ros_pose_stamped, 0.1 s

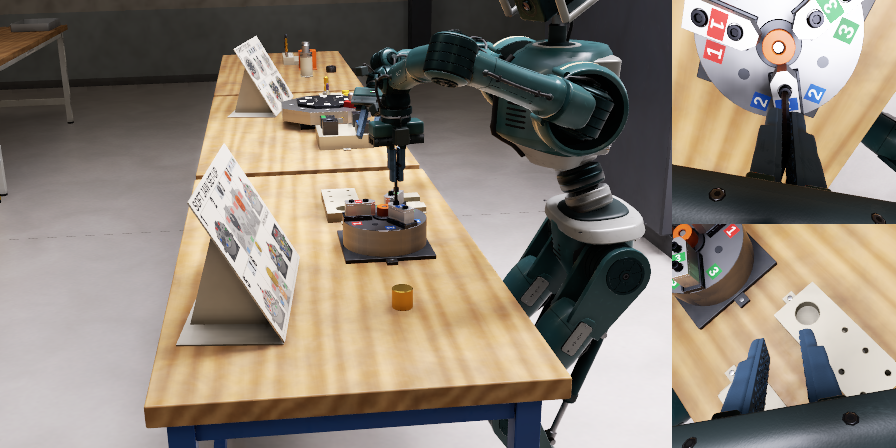R 402 -302 199, 31 55 -77, 86 -50 -1, 26. L 379 19 177, -1 0 -100, -99 -14 0, 6. Base. Camera 671 1836 692, -8 -94 -32, -100 9 -2
right_pose: {position: {x: 0.4020, y: -0.3021, z: 0.1988}, orientation: {x: -0.818, y: -0.467, z: -0.289, w: 0.171}}
right_gripper: {position: 0.0260}
left_pose: {position: {x: 0.3788, y: 0.0190, z: 0.1769}, orientation: {x: 0.756, y: -0.655, z: -0.003, w: 0.000}}
left_gripper: {position: 0.0056}
base: {forward: 0.0000, left: 0.0000, turn_left: 0.000}

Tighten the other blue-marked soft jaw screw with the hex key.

right_pose: {position: {x: 0.4020, y: -0.3021, z: 0.1990}, orientation: {x: -0.818, y: -0.467, z: -0.289, w: 0.171}}
left_pose: {position: {x: 0.3807, y: 0.0180, z: 0.1769}, orientation: {x: 0.564, y: -0.826, z: -0.003, w: -0.001}}
left_gripper: {position: 0.0000}
base: {forward: -0.0001, left: 0.0001, turn_left: 0.000}
